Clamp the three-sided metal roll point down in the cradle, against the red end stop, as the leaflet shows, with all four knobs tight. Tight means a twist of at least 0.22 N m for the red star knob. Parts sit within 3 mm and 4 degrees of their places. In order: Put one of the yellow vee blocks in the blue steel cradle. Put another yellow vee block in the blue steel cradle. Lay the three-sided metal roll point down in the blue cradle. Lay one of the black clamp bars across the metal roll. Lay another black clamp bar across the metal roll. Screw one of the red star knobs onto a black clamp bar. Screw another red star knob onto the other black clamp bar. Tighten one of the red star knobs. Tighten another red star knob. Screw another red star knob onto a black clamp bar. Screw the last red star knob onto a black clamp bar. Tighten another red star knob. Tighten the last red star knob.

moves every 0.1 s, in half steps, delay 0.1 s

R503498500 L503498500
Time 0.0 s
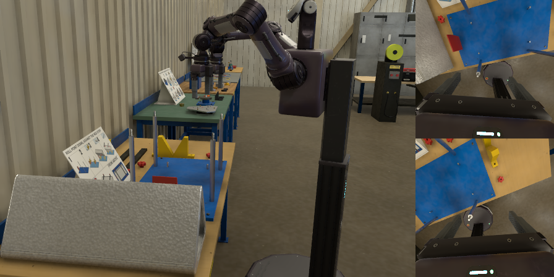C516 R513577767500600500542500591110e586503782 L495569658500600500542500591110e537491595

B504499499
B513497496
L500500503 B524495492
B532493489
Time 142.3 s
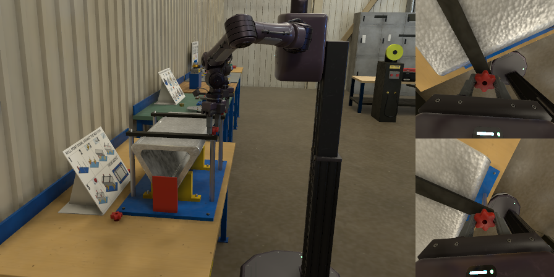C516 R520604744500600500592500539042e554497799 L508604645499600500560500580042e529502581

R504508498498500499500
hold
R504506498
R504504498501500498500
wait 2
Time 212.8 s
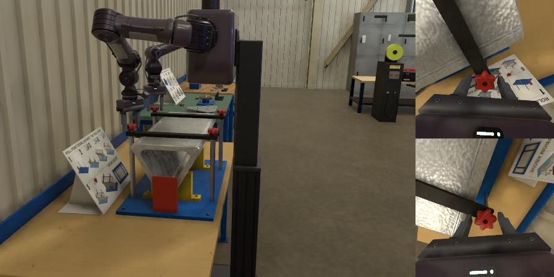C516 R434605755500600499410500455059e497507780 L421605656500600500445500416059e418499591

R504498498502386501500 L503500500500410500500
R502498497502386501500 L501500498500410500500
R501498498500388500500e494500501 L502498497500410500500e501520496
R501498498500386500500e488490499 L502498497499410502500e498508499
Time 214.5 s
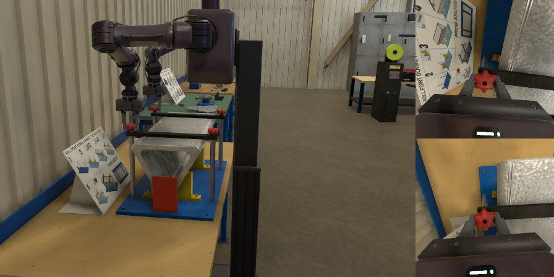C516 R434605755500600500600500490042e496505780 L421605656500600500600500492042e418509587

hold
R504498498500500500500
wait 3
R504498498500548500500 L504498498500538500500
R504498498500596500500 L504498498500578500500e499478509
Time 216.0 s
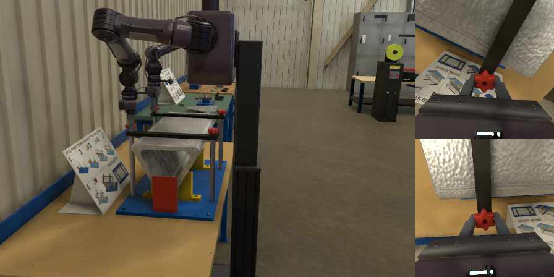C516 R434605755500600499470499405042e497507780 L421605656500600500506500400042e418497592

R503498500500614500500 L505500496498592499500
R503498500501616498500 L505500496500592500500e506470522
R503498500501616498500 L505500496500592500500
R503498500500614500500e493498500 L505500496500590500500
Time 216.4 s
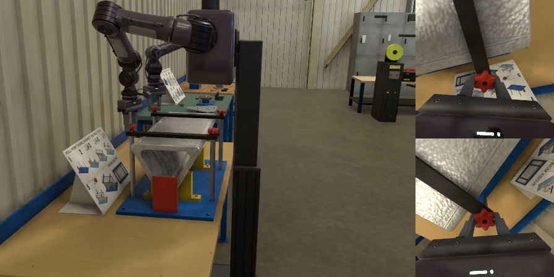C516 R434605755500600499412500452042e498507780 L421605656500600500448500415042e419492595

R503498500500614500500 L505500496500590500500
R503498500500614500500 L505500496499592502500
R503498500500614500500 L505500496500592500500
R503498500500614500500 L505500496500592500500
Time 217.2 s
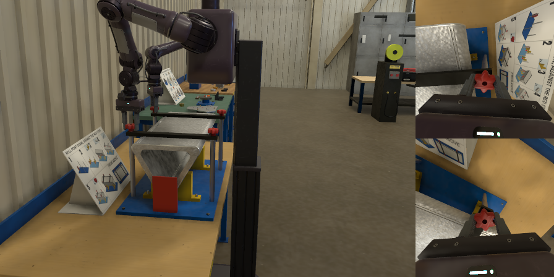C516 R434605755499600500479500598042e497507780 L421606656500600500410500545042e422482603

R504498498500614500500 L502500497500592500500e500502503
R504498498500606500517 L502500497500584500517e499504502
R504498498500566500500 L502500497500552500500
R504498498500522500500 L502498497500518500500
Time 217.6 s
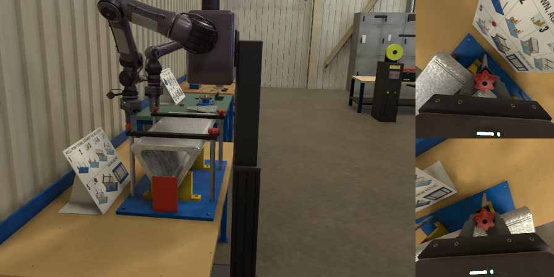C516 R434605755500600501550500586042e497508780 L421606656500600500451500587042e422482603

hold
hold
R500498497500500500500 L501500498
hold
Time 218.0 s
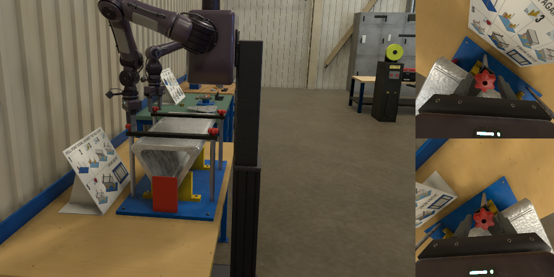C516 R434605755500600501559500581059e497508780 L422605656500600500458501591059e422482603

hold
hold
R502498497500452500500 L502498497502462501500
R502498497500402500500 L502498497502422501500
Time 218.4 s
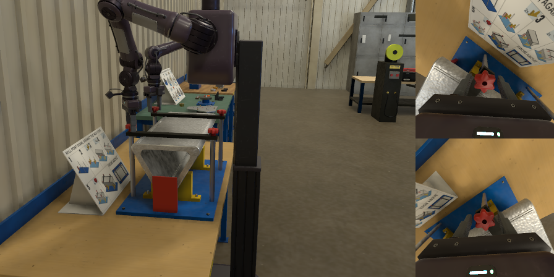C516 R434605755500600500555500584059e497508780 L421606656500600500455500589059e422483602

R502498497500386500500 L502500497500410500500
R501498498500386500500 L500500497500410500500
R501498498500386500500e493494500 L501498498500408500500
R501498498500386500500 L501498498500408500500
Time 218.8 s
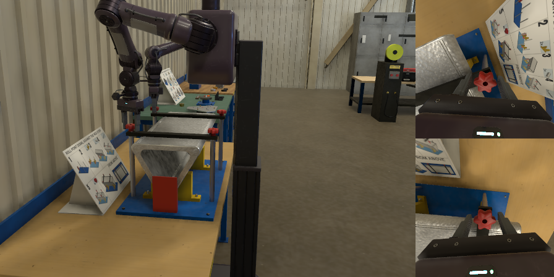C516 R434605755500600500483500599059e497508780 L421606656500600500412500548059e420488598

R502498497500386500500 L503500500500410500500
R504498498500386500500 L502500497499410502500
R504496498500386500500 L502498497499410502500
R502498497500386500500e493494500 L502498497500408500500e498516493
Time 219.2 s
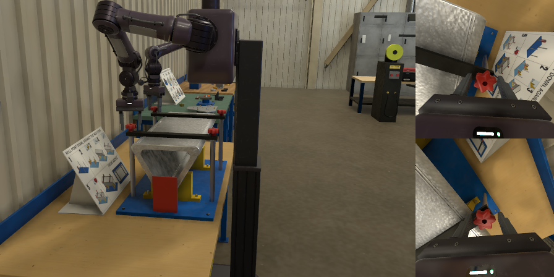C516 R434605755500600500414500550059e497508780 L421606656500600500402500480059e418494594

R502498497500386500500 L502500497500408500500e497526490
R501498498499386502500 L501500498500410500500
R502498497500386500500 L501500498500410500500
R502498497502386501500 L502498497500410500500
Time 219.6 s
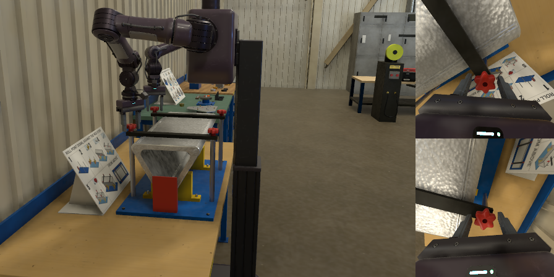C516 R434605755500600499410500456059e497507780 L421606656501600500445500417059e418502591

R502498497500386500500 L504498498502408501500
R503498500500386500500e493502500 L502498497500408503500e499520494
R501498498500386500500 L502500497499410502500
R504498498500386500500 L503500500500410500500
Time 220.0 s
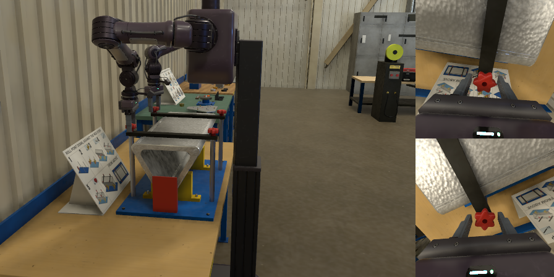C516 R434605755500600500465500406059e497507780 L421605656500600500503500400059e418505588

R502498497500386500500 L503500500500410500500
R502498497500386500500e493502500 L502500497500408500500e500500503
R501498498500386500500e488482499 L502498497500408500500e496488505
R501498498499386502500 L501498498500410500500
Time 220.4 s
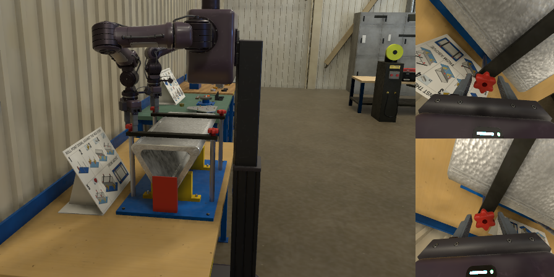C516 R434605755501600500549500413059e497508780 L421606656500600500566500425059e418509588

R501496498499386502500e497494498 L502500497500410500500e500500503
R504500498500394500460 L502500497500414500460
R501498498500434500460 L501498498500448500460
R502498497501478498460 L501498498500482500460
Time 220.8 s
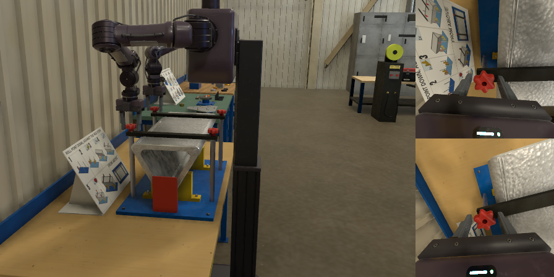C516 R434605755500600500599500485059e496505780 L421606656500600500599500488059e418510588

hold
R502498497500500500460 L502500497500500500460
R501498498500500500490 L504500495500500500460
R501498498500500500490 L504500495500500500490
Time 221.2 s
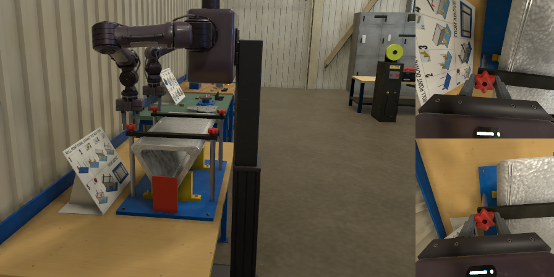C516 R434605755501600500599499490042e496505780 L421606656500600500600500491042e418510588

R501498498500500500490 L502500497500500500490
L502500497500500500490
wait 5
R502498497500548500500 L504500495500540500500e498486506
R502498497500598500500e496498499 L504500495500578500500e496486505
R502498497500614500500 L502500497500590500500e499476509
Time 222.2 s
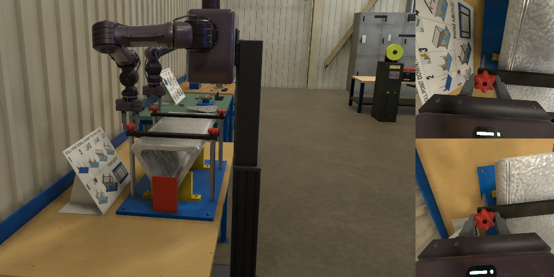C516 R434605755501600500597500475042e496506780 L421606656500600500598500480042e418508588

R501498498500614500500 L502500497500592500500
R501498498500614500500 L502500497500592500500
R501498498500614500500 L502500497500592500500
R501498498500614500500 L502500497500592500500e501472516
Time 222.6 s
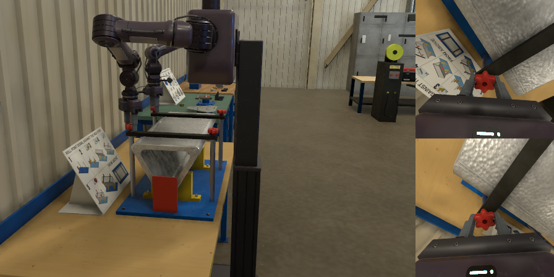C516 R434605755501600500544499410042e496506780 L421606656500600500562500422042e418503590

R501498498500614500500 L502500497500590500500
R501498498500616500500 L502500497500590500500
R501498498500616500500 L502500497500592500500
R501498498500614500500e493498500 L502500497500592500500e502490507
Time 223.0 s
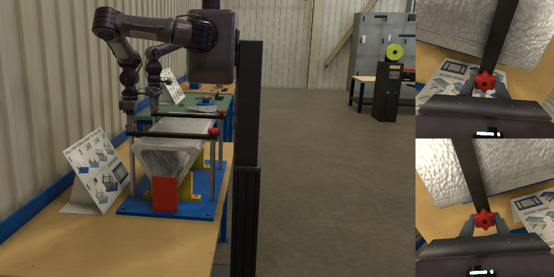C516 R434605755500600499459499409042e497507780 L421606656500600500498500400042e418498592

R501498498500614500500 L501500498500592500500e506470522
R501498498500614500500 L501500498500592500500
R503498500500614500500 L501500498500590500500
R503498500501614498500 L503500500500590500500
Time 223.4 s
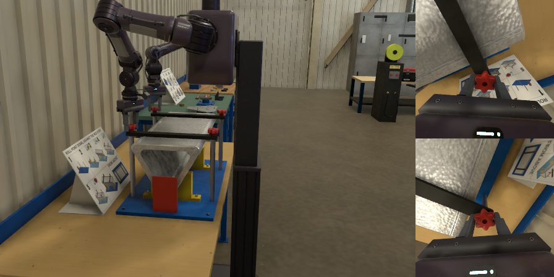C516 R434605755500600499401499484042e497507780 L421606656500600500427500431042e419490597

R503498500501614498500 L503500500500590500500
R503498500500614500500 L503500500500592500500
R503498500500614500500e493496500 L503500500500592500500e510472530
R503498500500616500500 L503500500500592500500
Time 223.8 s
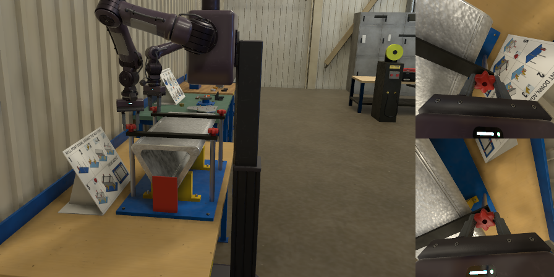C516 R434605755499600500424499565042e497507780 L421606656500600500400500494042e421484601

R503498500500616500500 L503500500500590500500e503492512
R503498500500614500500 L503500500500590500500e501500508
R503498500500614500500 L504500498500592500500e501502506
R503498500500614500500 L504500498500592500500e499508502
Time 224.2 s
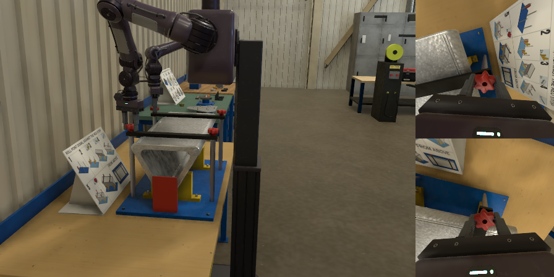C516 R434605755500600500490500600042e497507780 L421606656500600500414500552042e422482603

R504498498500606500517 L504500498500584500517e497510498
R504498498500566500500 L504500498500552500500
R504498498500524500500
hold
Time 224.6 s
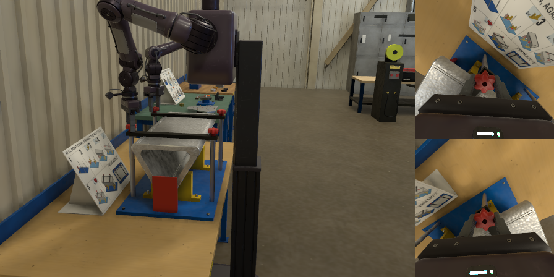C516 R434605755500600501559500581055e497508780 L421606656500600500457500590046e422483603

L502498497499500502500
hold
hold
L501500498
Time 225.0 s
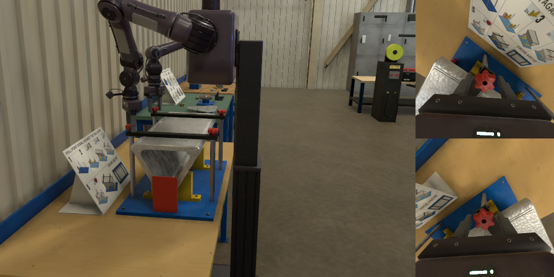C516 R434605755500600500560500580059e497508780 L421606656500600499458500591059e422482603

hold
R501498498
hold
R502498497500492500500 L502498497500494500500
R502498497500450500500 L502498497500462500500
R502498497500408500500 L501500498500426500500
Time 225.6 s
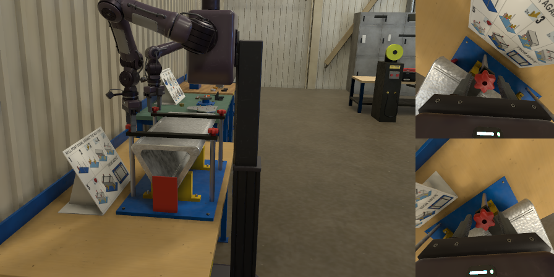C516 R434605755500600500558500582059e497508780 L421606656500600499456500590059e422483603

R502498497500390500500 L500500497502410501500
R502498497500386500500 L501500496502410501500
R501498498500386500500e492494501 L502498497500410500500
R501498498500386500500 L501498498500408500500
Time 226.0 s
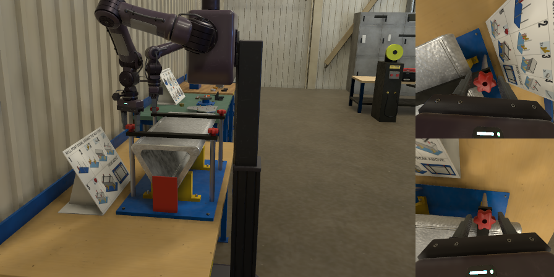C516 R434605755500600500484500599059e497508780 L421606656500600500412500547059e420488598

R501498498500386500500 L503500500500410500500
R504500498500386500500 L502500497500410500500
R502498497500386500500 L502498497500408500500
R502496497502386501500e493494500 L502498497500408500500e498520493
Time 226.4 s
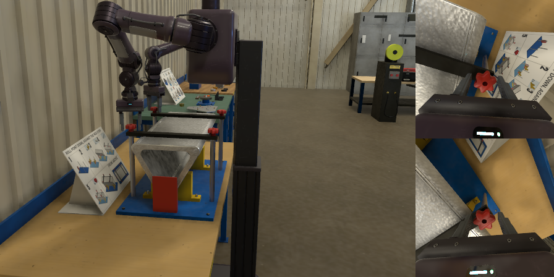C516 R434605755500600500414500551059e497508780 L421606656500600500402500480059e418495594

R502498497500386503500 L502500497499410502500
R502498497500386500500 L501500498499410502500
R504498498500386500500 L501500498500410500500
R501498498500386500500 L502498497500408500500
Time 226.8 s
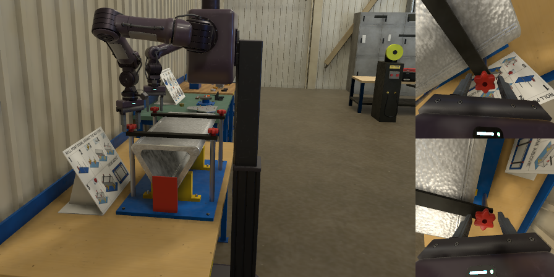C516 R434605755500600500406500467059e497507780 L421606656500600499438500421059e418500592

R502498497500386500500e491492499 L504498498500408500500e501516496
R502498497500386500500 L502498497502410501500e501526491
R501498498500386500500 L502500497500410500500
R504498498500386500500 L502500497500410500500
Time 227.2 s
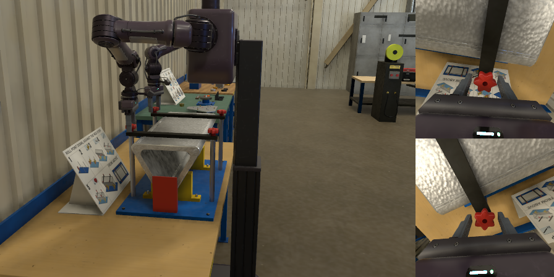C516 R434605755500600500465500406059e496506780 L421606656500600500503500400059e418505589

R502498497500386500500 L501498498499410502500
R501498498500386500500 L501500498499410502500e499500504
R501498498499386502500e492492497 L503500500500408500500e498494506
R504498498499386502500 L503498500500408500500e499494504
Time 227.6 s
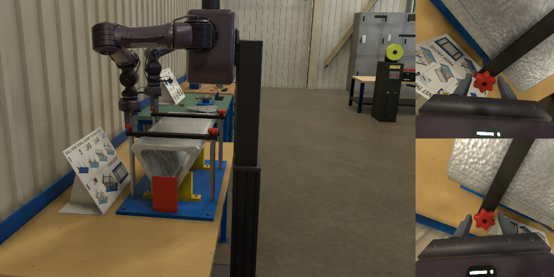C516 R434605755501600500549500413059e496506780 L421606656500600500566500425059e418509588

R501496498500386500500 L502498497500410500500e499494504
R504498498501394498460 L502498497500416500460
R501498498500436500460 L502498497500448500460
R502498497500478500460 L502500497500482500460
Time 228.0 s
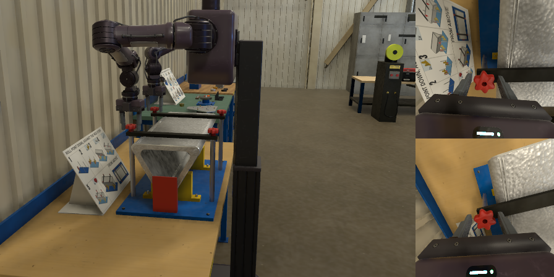C516 R434605755501600500598500479059e496505780 L421606656500600500599500484059e418509588

L502500497500498500460
L504500498500500500460
R503498500500500500460 L504500498500500500490
R503498500500500500490 L502500497500502500490
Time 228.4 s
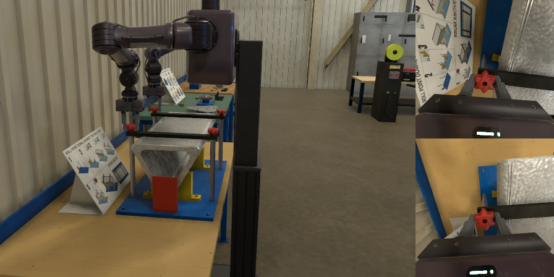C516 R434605755501600500599499489042e496505780 L421606656500600500600500492042e418510587

R503498500500502500490 L502500497500502500490
R501498498500502500490 L502500497500500500500
hold
hold
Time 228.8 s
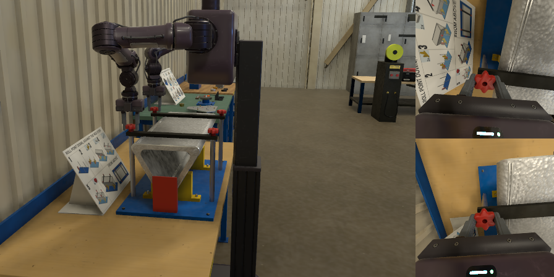C516 R434605755501600500599499489042e496505780 L421606656500600500600500492042e418510587

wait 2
R503498500500540500500 L504500498500546500500
R503498500500580500500 L504500498500592500500e496474512
R503498500500592500500 L504500498500608500500
R503498500502594501500 L504500498500610500500
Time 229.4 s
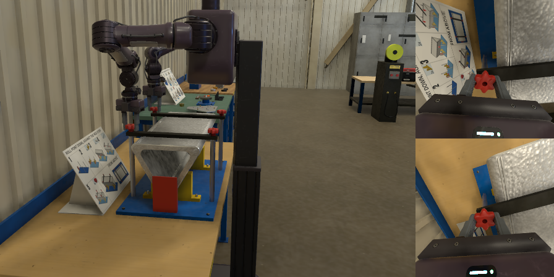C516 R434605755501600500592499460042e496505780 L421606656500600500591500459042e418507588

R503498500500596500500 L504500498500610500500
R501498498500594500500 L502500497500610500500e501468516
R501498498500594500500 L502500497500610500500
R501498498500594500500e491496499 L502500497500610500500e502484511
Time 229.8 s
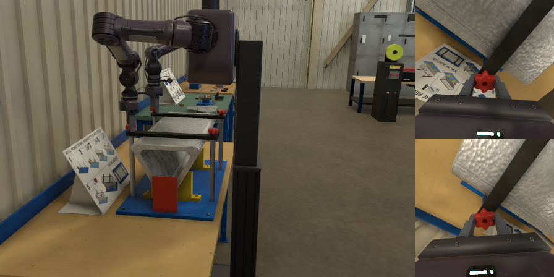C516 R434605755500600500543499410042e496506780 L421606656500600500530500405042e418501591

R503498500500594500500 L504500498500610500500e505466521
R501498498500594500500 L504500498500610500500
R503500500501594498500 L504500498500610500500
R503500500500594500500 L504500498500610500500
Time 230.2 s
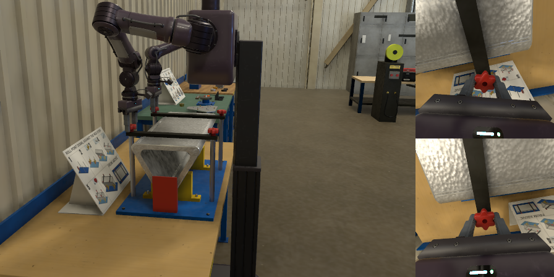C516 R434605755500600499473499404042e497507780 L421606656500600500449500414042e419494595

R501500498500594500500e493498500 L504500498498610499500
R501500498501594498500 L504500498498610499500
R501500498500594500500 L503500500500610500500
R501500498500594500500 L503500500500610500500
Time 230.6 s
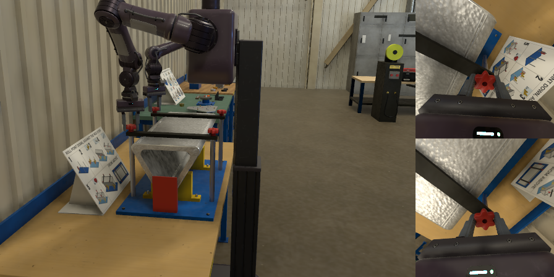C516 R434605755500600500416499446042e497507780 L421606656500600500402500480042e420487599

R501500498501594498500 L504500498500610500500e509484519
R501500498500594500500e491498499 L504500498500608500500e502498507
R501500498500594500500 L504500498500610500500e502498507
R501500498500586500517 L504500498500602500517
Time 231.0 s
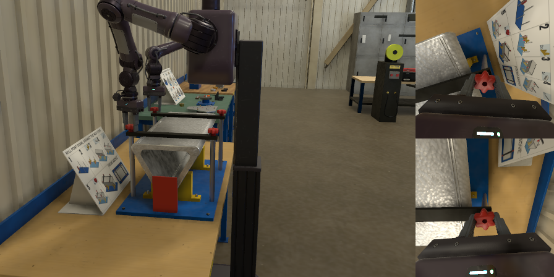C516 R434605755499600500401499514042e497507780 L421606656500600500420500559042e422483602

R501500498500554500500 L504500498500564500500
hold
R501498498500502500500
L501498498499500502500
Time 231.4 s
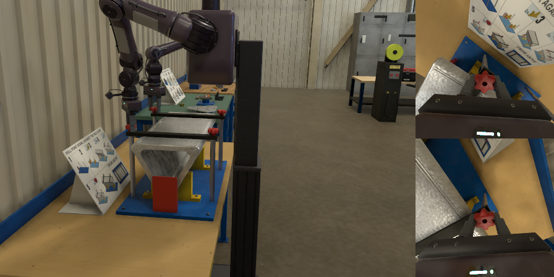C516 R434605755499600500415499553044e497508780 L421606656500600500457500590045e423481604

hold
L501498498
R505498496500500500500
hold
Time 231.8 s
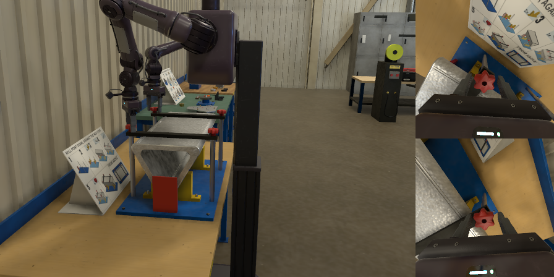C516 R434605755499600500415500553059e497508780 L421606656500600500458500591059e423481605

hold
hold
hold
L502498497500456500500
L502498497500412500500
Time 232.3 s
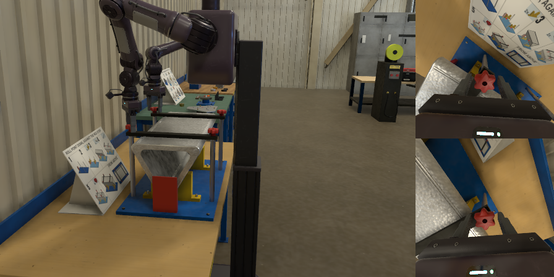C516 R434605755500600500415500553059e497508780 L421606656500600500457500590059e423481605

L501500498500398500500
L501500498502398501500
L502500497502398501500
L502500497500398500500
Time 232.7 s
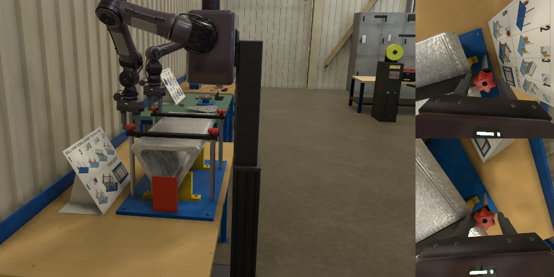C516 R434605755500600500415500553059e497508780 L421606656500600500408500540059e420487599

L501498498500398500500
R501498498 L504498498500398500500
L502500497500398500500e495528486
L502500497500398500500
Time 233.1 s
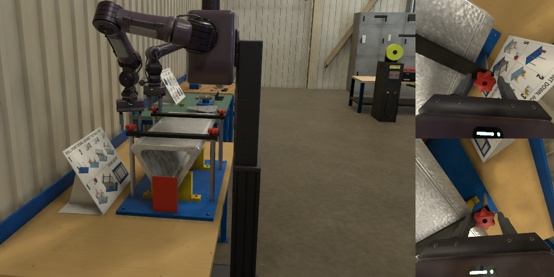C516 R434605755500600500415500553059e497507780 L421606656501600500411500455059e418496593

L501498498500398500500
L501500498500398500500
L501500498499396502500e497524490
L504500498499398502500
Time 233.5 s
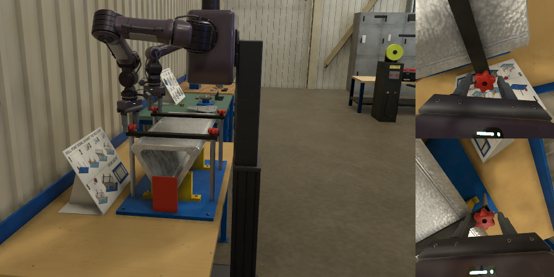C516 R434605755500600500415500553059e497507780 L421606656501600500460500408059e418501591

L504498498499398502500
R502500497500500500460 L502498497500404500460
R502498497500500500460 L501498498500442500460
R502498497500500500460 L502500497500480500460
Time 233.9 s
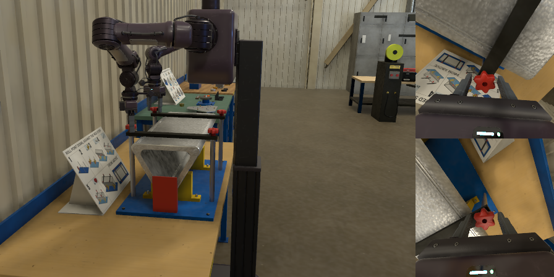C516 R434605755500600500415500553059e497507780 L421606656500600500535500406059e418507588

R501498498500500500460
R501498498500500500460 L502500497502500501460
R501498498500500500490 L502500497500502500490
R501498498500500500490 L502500497500502500490
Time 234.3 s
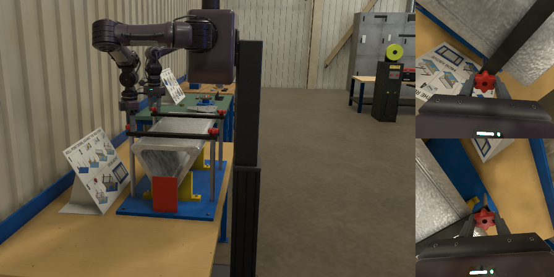C516 R434605755500600500415500553042e497507780 L421606656500600500543500410042e418508588

R501498498500500500490 L502500497502500501490
L502500497500500500500
hold
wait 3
R501498498500504500500 L502500497500542500500
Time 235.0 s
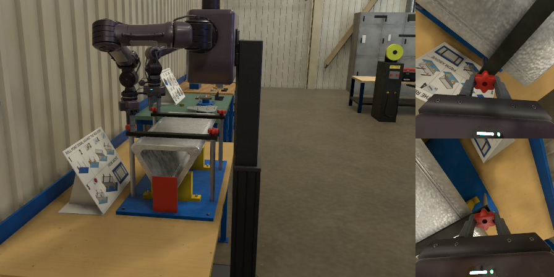C516 R434605755500600500415500553042e497507780 L421606656500600500543500410042e418508588

R501498498500508500500 L502500497500584500500e499474512
R501498498500510500500 L502500497500600500500
R501498498500510500500 L502500497500600500500
R501498498500510500500 L502500497500598500500
